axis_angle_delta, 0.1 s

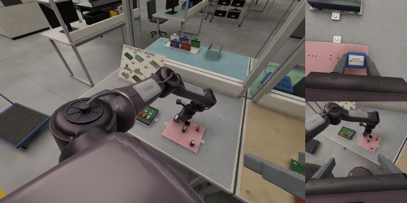R 303 -19 532, 21 64 -74, 83 -52 -22, 110. L 523 334 36, -16 40 -90, 93 37 0, 43. Base. Camera 104 62 741, 40 53 -75, 79 -61 0

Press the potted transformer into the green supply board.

right position: 0.0 0.0 0.0; rotation: -0.45 -0.89 0.07 0.1
left position: 0.0 0.0 0.9; gripper: 3.4
base: 0.0 0.0 0.0
